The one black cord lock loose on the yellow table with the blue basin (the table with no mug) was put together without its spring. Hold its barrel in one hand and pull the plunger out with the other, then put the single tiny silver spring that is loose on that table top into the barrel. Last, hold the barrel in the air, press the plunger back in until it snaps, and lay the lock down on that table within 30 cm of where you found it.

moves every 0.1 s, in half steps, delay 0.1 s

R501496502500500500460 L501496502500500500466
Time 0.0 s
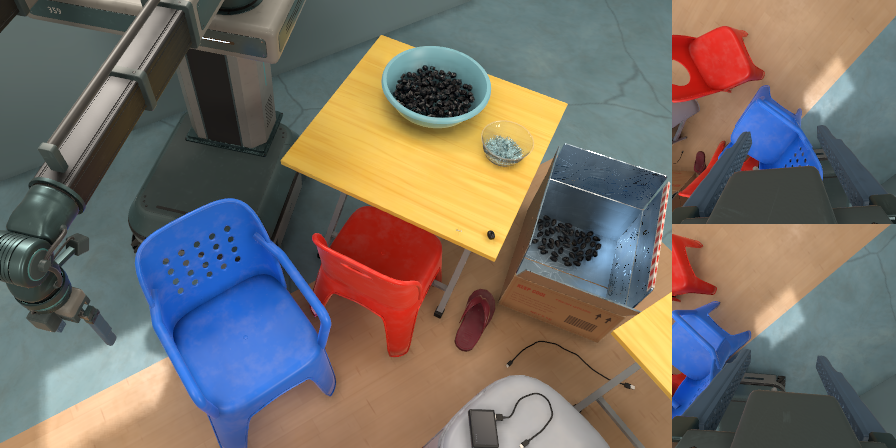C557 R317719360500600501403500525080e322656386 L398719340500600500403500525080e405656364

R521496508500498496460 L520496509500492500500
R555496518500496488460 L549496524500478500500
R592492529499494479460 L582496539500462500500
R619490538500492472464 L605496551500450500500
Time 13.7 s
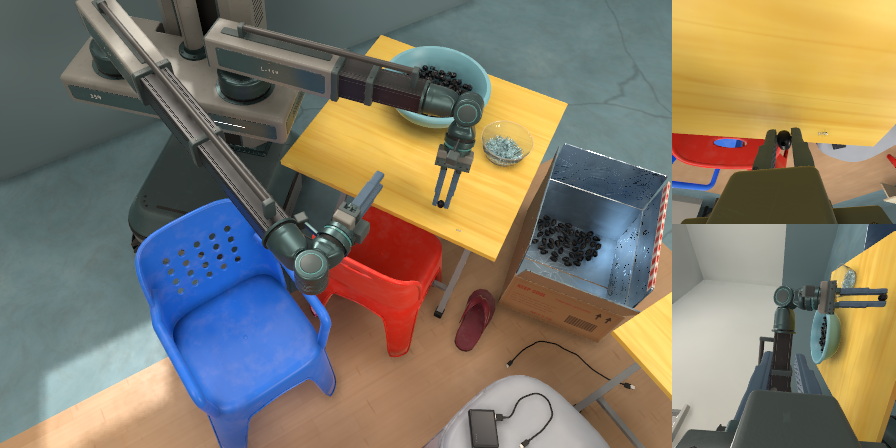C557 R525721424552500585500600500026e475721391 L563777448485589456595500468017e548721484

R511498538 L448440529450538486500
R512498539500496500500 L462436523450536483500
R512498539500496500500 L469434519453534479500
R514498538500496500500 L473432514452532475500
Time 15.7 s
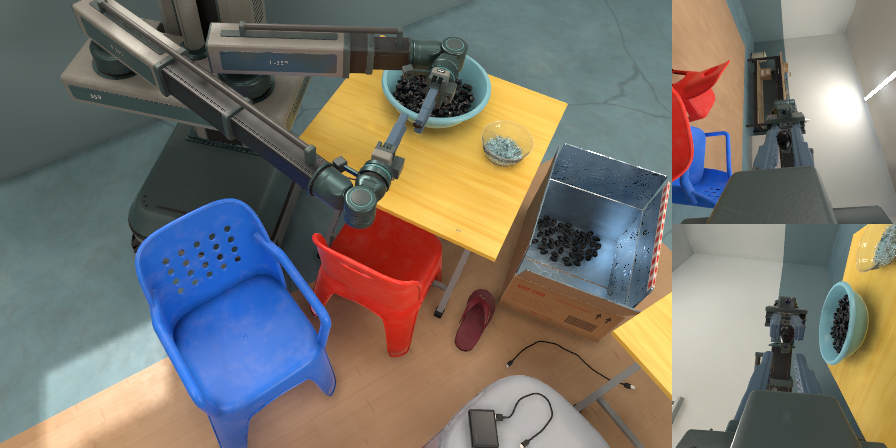C557 R539721464539500592500600500026e494721423 L546721458460500408499400500016e545721517

hold
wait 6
L497494499
hold
hold
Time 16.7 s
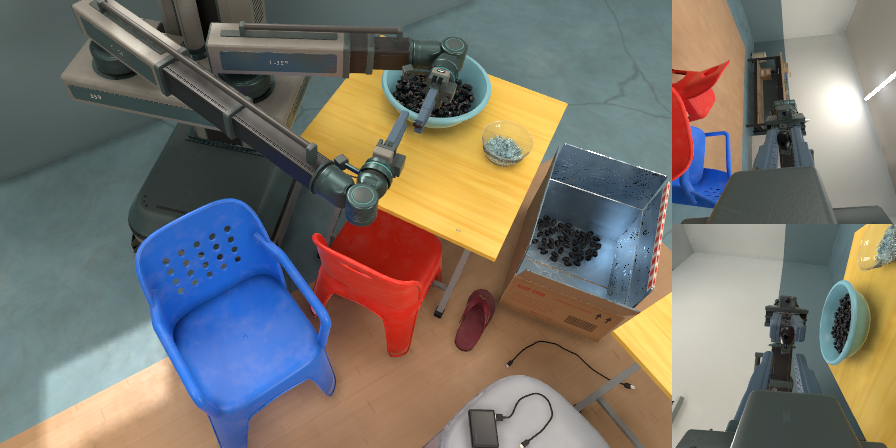C557 R540721465539500592500600500026e495721424 L546721458460500408500400500016e545721517

L498496501
hold
R501496502500500500486
R507496503
R509496504500498500500
R510496501
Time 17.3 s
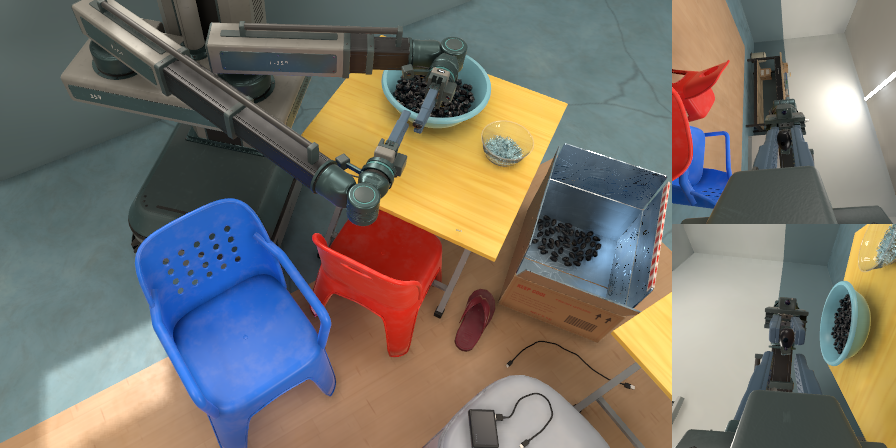C557 R541721466538500592500600500026e496721424 L545721458460500408500400500016e545721517

R511496498
hold
hold
hold
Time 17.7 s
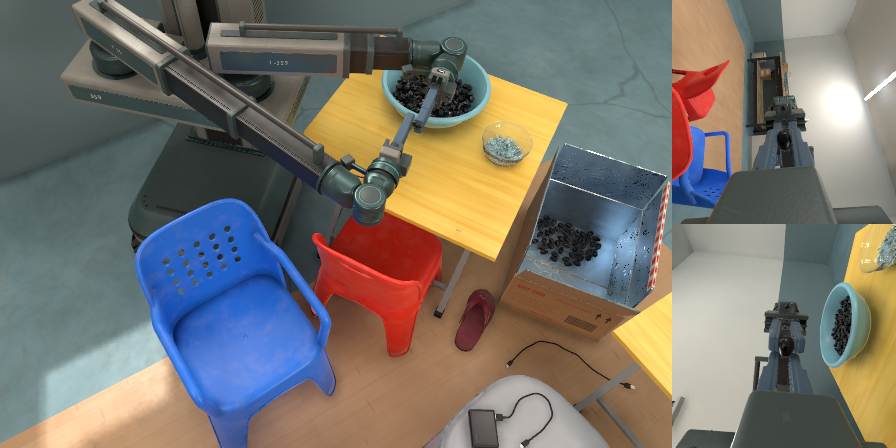C557 R542721465538500593500600500012e498721424 L545721458460500408500400500016e545721517

R501496497499502498500
R504496495
R507496496
R510496497
hold
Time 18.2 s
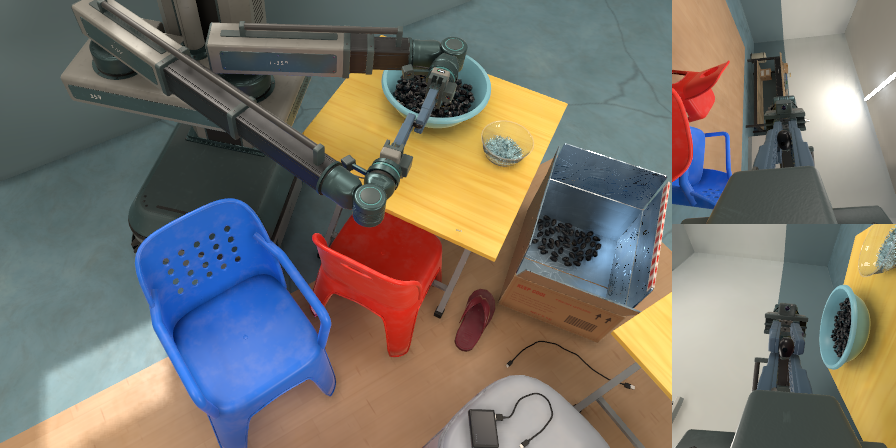C557 R543721465538500592500600500012e499721423 L546721458460500408500400500016e545721517

R505496497
L492496502500502500500
hold
hold
R505496497500502500497
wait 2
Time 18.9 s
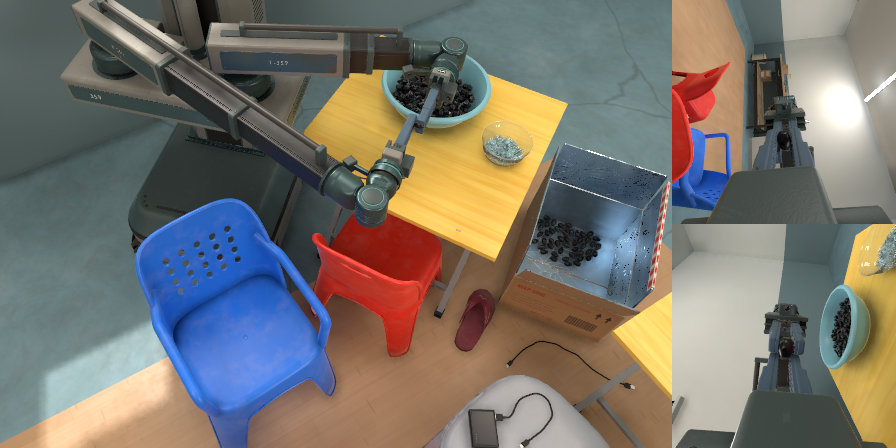C557 R544721465538500593500600500012e499721423 L546721458461500408500400500016e545721517

hold
hold
hold
R494496501
R484496505
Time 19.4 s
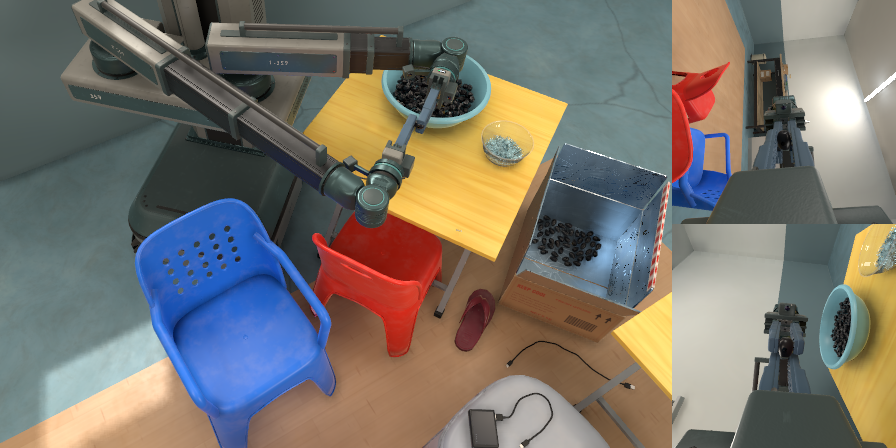C557 R544721465538500593500600500009e499721423 L546721458461500408500400500016e545721517

R487496505
hold
R497496502
hold
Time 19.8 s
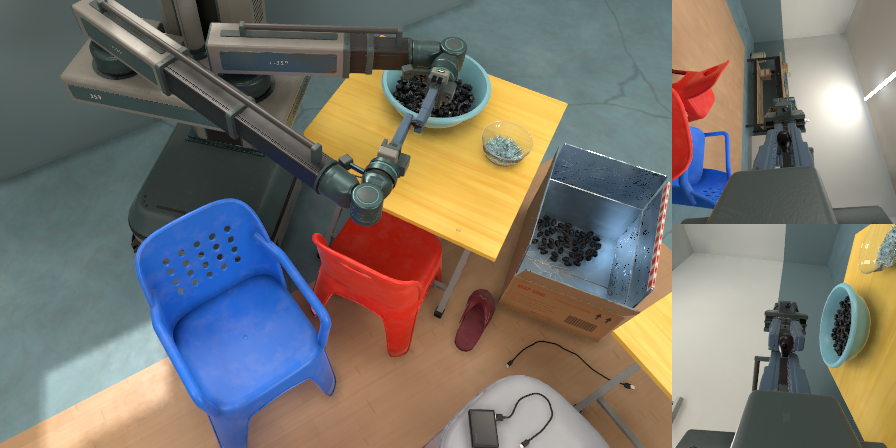C557 R542721465539500592500600500009e497721424 L545721458460500408500400500016e545721517

R498496501500500500506
hold
hold
hold
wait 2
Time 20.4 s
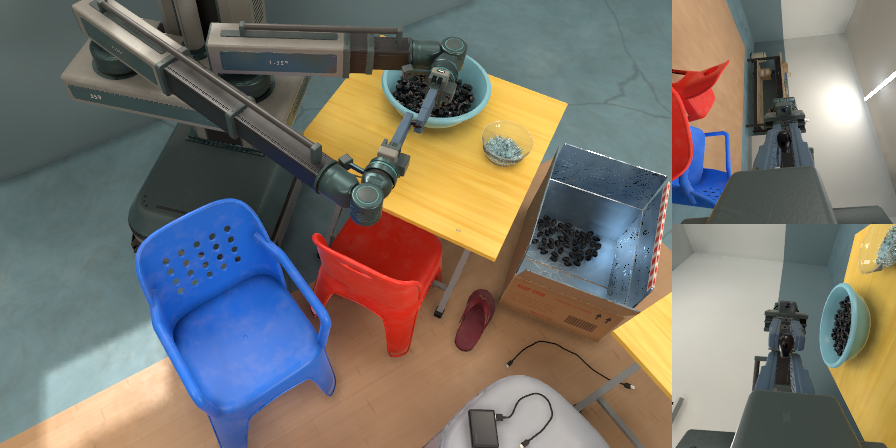C557 R542721465539500592500600500015e497721424 L545721458460500408500400500016e545721517

hold
R500496500
R502494499
R503494498
R502496499500498500500
R500496500500498500485
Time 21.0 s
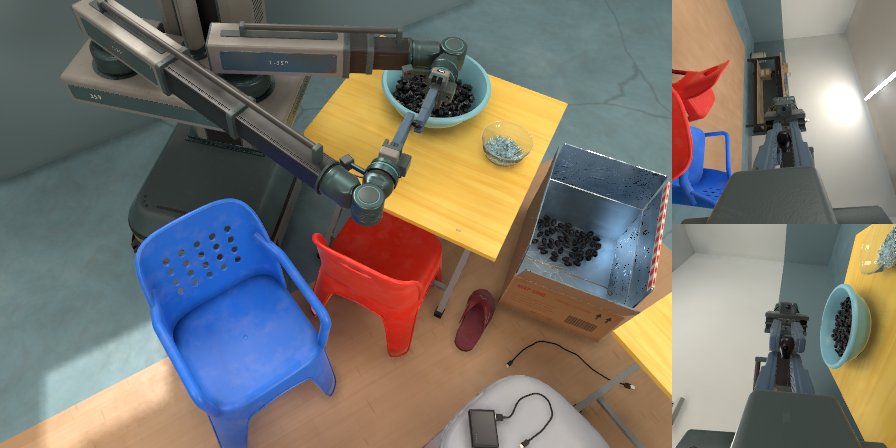C557 R543721465538500592500600500015e498721424 L545721458460500408500400500016e545721517

R498496501500500500500
R498496501
hold
hold
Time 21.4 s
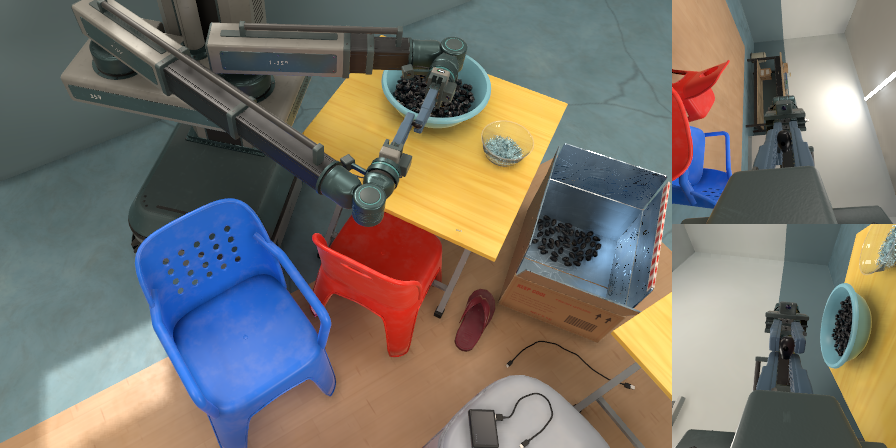C557 R543721465538500592500600500009e498721423 L545721458460500408500400500016e545721517

hold
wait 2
R456496520 L542496484
R420496534 L578496470
R435496527 L563496476
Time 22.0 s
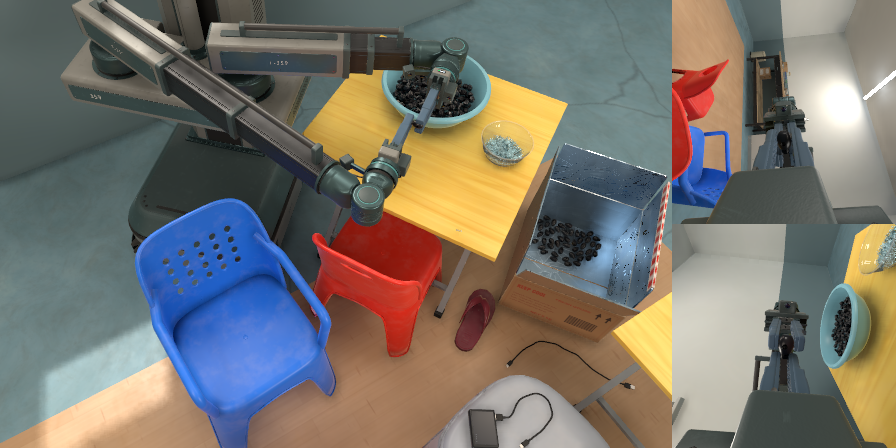C557 R540721466538500592500600500008e495721425 L548721457460500408500400500016e548721516

L521496492
L499496498
hold
hold
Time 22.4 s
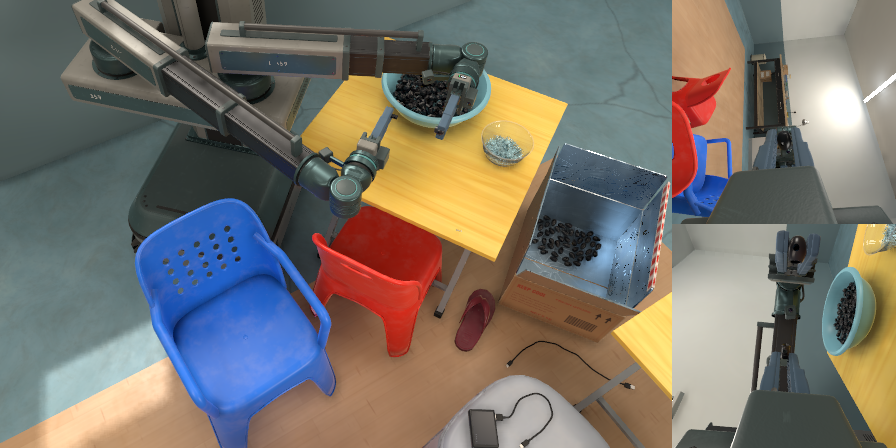C557 R532721470538499592500600501008e487721428 L557721454460500408500400500016e556721513

hold
R496496477500502500500 L498496501500500500507
R491496450500506500500 L498500501502498499500
R485498425500508500500 L500524500514496501500
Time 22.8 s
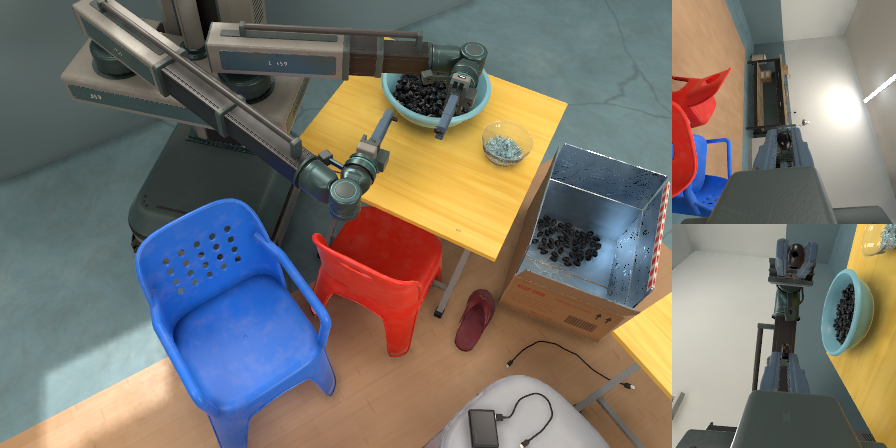C557 R531721466539499592500600501008e487721427 L556721454460500408500400500016e556721513

R485498413500508500500 L500552500528492504500
R486498406500510500500 L498580501543488505500
R485496404500510500500 L498602501553486503500
R485496404499508498500 L499612498558486500500
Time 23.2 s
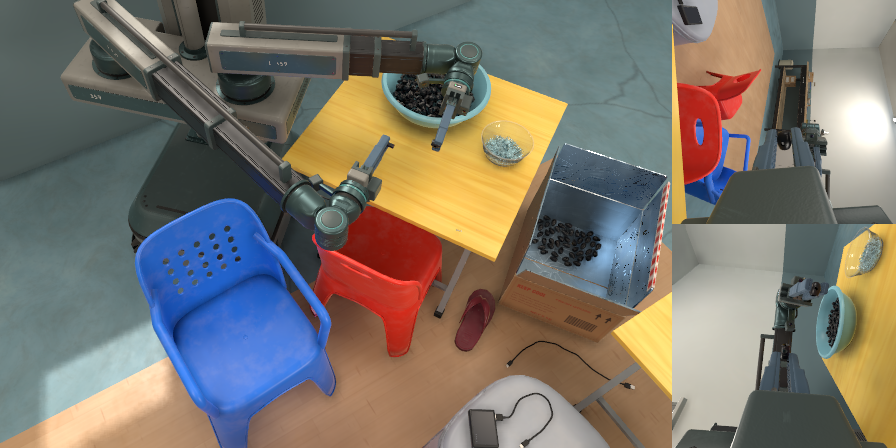C557 R528721447545500589500600500008e482721412 L557734454466521408503403476016e553721513

R487498408499508498500 L503614498562488498500
R488498426500506500500 L510610494560490495500
R491496447500504500500 L519602489558494488500
R494496466500504500500 L525596483558496484500
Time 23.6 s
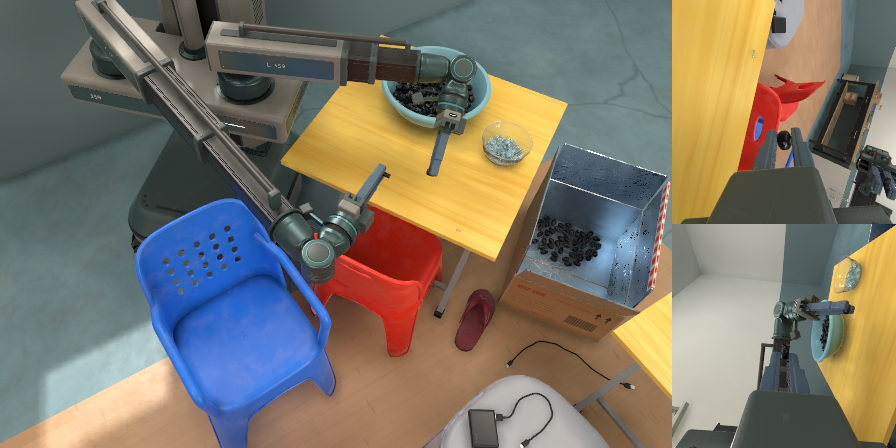C557 R526721429550500587500600500008e477721395 L558759452475560424504422437016e549721506

R494496478 L534586475558500479500
R497496490 L552572462558508479500
L570558449556512480500
L559536458540510485500
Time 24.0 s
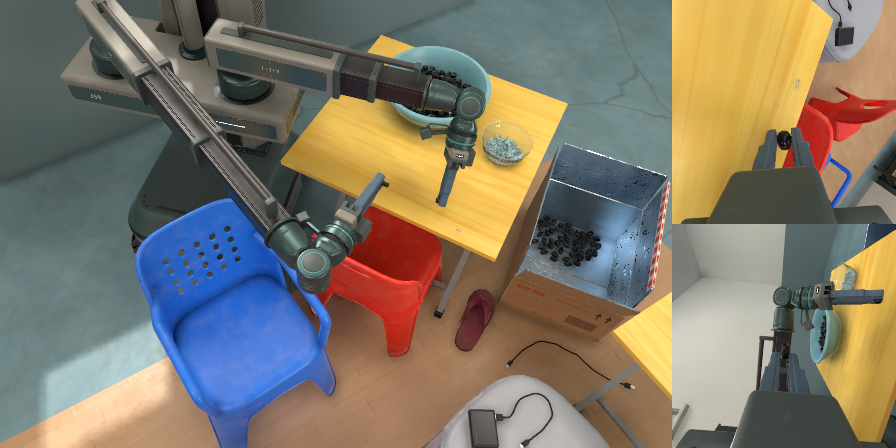C557 R525721424551500586500600500008e476720391 L568777445484589458493456410016e552720484

L525512480
L503498498503500498500
hold
hold
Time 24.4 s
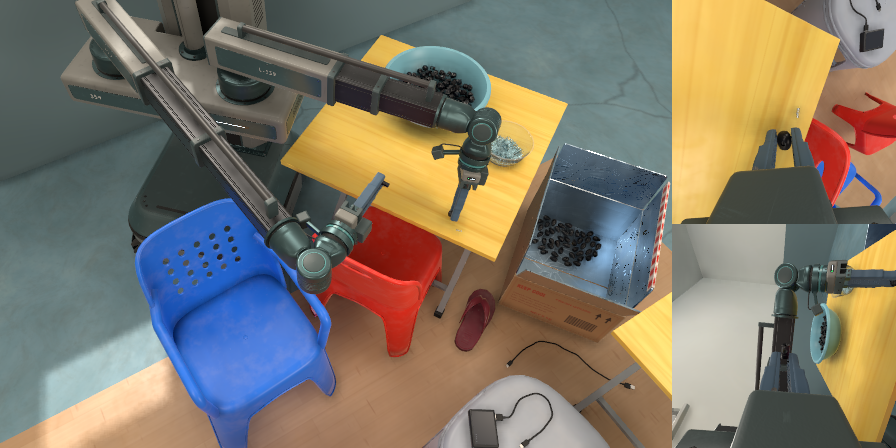C557 R525721425551500586500600500008e476721391 L573780440487595470488469406016e558721470

hold
hold
hold
R501496502
L499496503
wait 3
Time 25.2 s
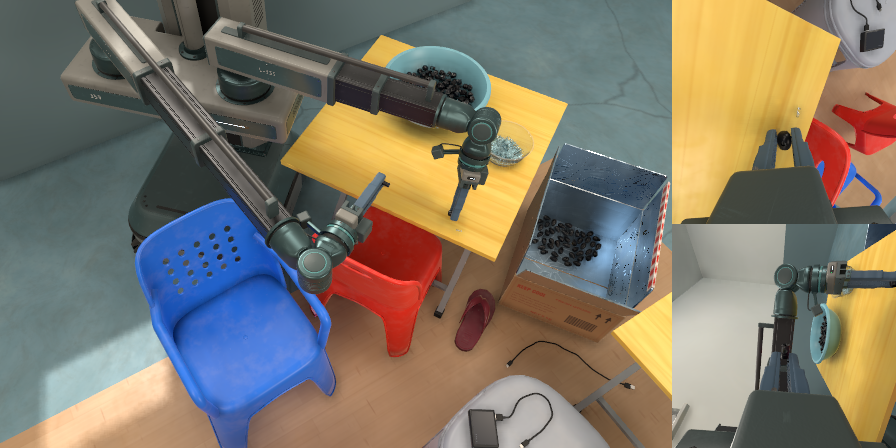C557 R525721425551500586500600500008e476720391 L573780441487595470488469406016e558720470

L514502489510504497500
L531510477521506492500
L546514463529508487500
L551510457534510482500
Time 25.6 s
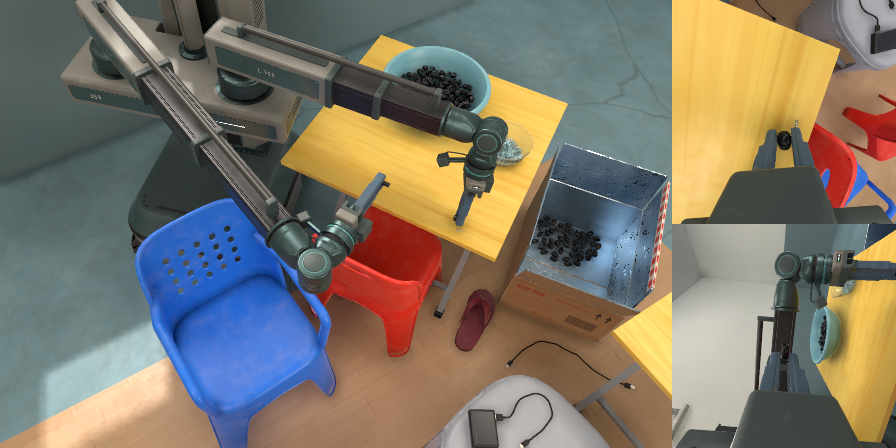C557 R525721425551500586500600500008e476720391 L578782437490598481485479403016e561720464

L544504464530508484500
R497496502 L529498478519504489500
L513496490508502493500
L503496498
